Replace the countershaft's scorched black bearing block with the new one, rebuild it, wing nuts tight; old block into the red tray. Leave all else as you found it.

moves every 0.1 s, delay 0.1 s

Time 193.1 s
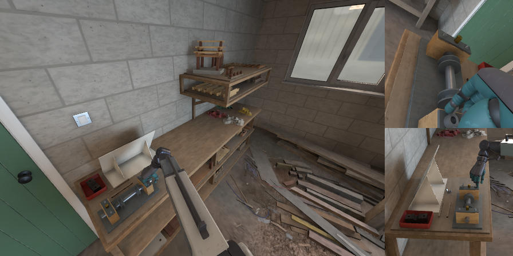C532 R427692388500600500408500462023t515516622i516572623m507536586r492531578l482532570e462639379

R507500527i499507500
R516500520i499503500
R520500510i499499500
R520500499i499496500
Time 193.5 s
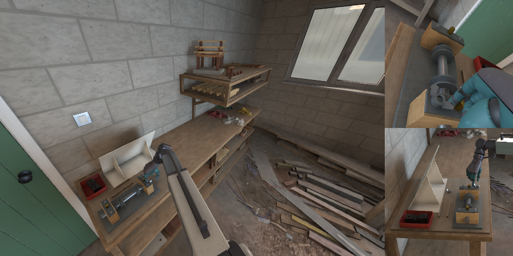C532 R430692397500600500408500462029t515516622i515584623m507536586r492531578l482532570e463639388

R516500493i500494500
R509501494i501492500
Ri502490501
R502500499i503488501
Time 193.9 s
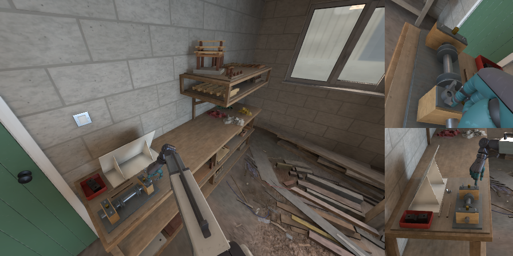C532 R435692395500600500407500462030t515516622i513586622m507536586r492531578l482532570e468639386

Ri503487501
R500500500t500498500i503489501
R494499504i504489501
R492493506i504490501
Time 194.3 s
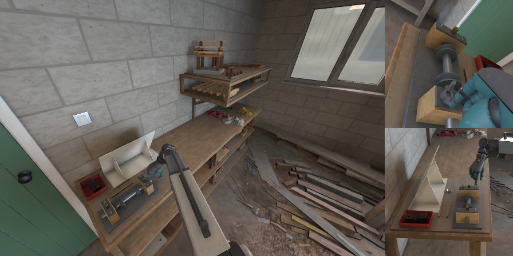C532 R434692396500600500407500463029t515515622i514582623m507536586r492531578l482532570e468639387

R494484504
R494478506i499503500
R488480515i498507499
R479488526
